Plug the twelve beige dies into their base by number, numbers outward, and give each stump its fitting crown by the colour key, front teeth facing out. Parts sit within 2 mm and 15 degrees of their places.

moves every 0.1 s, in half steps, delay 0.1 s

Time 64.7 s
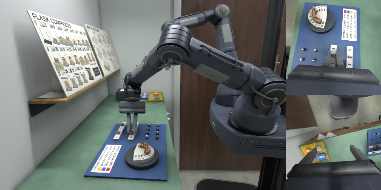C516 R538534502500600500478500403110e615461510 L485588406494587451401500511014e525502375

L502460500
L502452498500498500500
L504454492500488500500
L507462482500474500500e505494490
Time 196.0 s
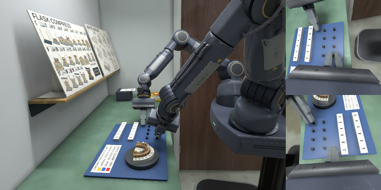C516 R497592431493581442401500512000e553494493 L512589402487584553595525484008e560480339

L480496505496498468500
L482496503496498468500
L482496503494498468500
L482496503494498470500
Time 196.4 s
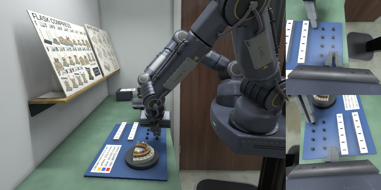C516 R497592431493581442401499512000e553494493 L512589402511587549599497483007e552480347

L482496503497496484500
hold
L498502502
hold
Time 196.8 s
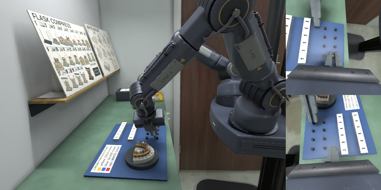C516 R497592431493581442401500512000e553494493 L509589403519586547598487485007e547483351

hold
hold
R502502502 L500488500
R502480500 L500478500502502500500e512494493
R502458500 L500466496502512502500e512494491
